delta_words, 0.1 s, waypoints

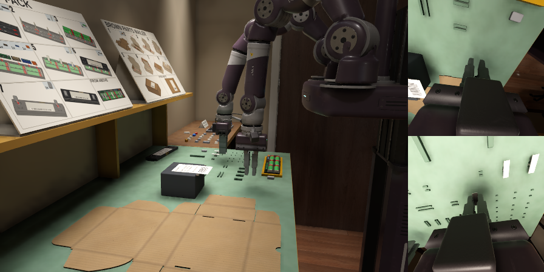R 82 334 1283, -1 100 1, 23 0 97, 11. L 155 327 991, 0 100 0, 97 0 -24, 13. Base. Camera 384, 0 21 98, 100 -1 0

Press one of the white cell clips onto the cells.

R right 62 up 3 near 48 tipaway 0 close 11 L right 0 ccw 1 B500500500
